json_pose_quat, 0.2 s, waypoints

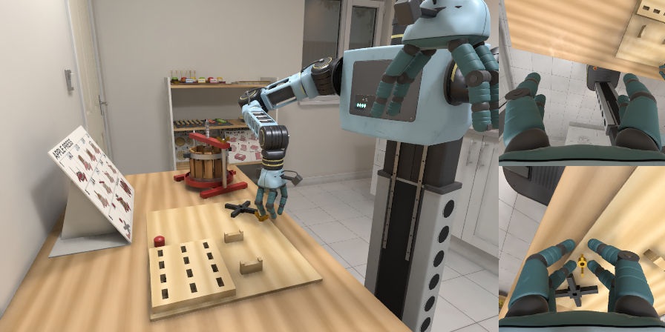R 332 -165 829, 0 0 -100, 92 40 0, 16, tips 18 -17 131, 19 16 131, -19 16 131, -19 -16 131. L 410 292 1167, 0 0 -100, 0 -100 0, 112, tips 19 66 131, 19 -66 131, -19 -66 131, -19 66 131. Base. Camera 814 512 1212, -49 -82 -28, -86 51 0
{"right": {"position": [0.332, -0.165, 0.829], "rotation": [0.000, 0.548, 0.837, 0.000], "gripper": 0.016, "thumb": [0.018, -0.017, 0.131], "index": [0.019, 0.016, 0.131], "middle": [-0.019, 0.016, 0.131], "ring": [-0.019, -0.016, 0.131]}, "left": {"position": [0.410, 0.292, 1.167], "rotation": [0.000, -1.000, 0.000, 0.001], "gripper": 0.112, "thumb": [0.019, 0.066, 0.131], "index": [0.019, -0.066, 0.131], "middle": [-0.019, -0.066, 0.131], "ring": [-0.019, 0.066, 0.131]}, "base": [0.000, 0.000, 0.000]}

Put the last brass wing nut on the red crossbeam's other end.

{"right": {"position": [0.340, -0.185, 0.873], "rotation": [0.000, 0.548, 0.837, -0.001], "gripper": 0.019, "thumb": [0.018, -0.018, 0.131], "index": [0.019, 0.018, 0.131], "middle": [-0.019, 0.018, 0.131], "ring": [-0.019, -0.018, 0.131]}, "left": {"rotation": [0.001, -1.000, 0.000, 0.001]}}
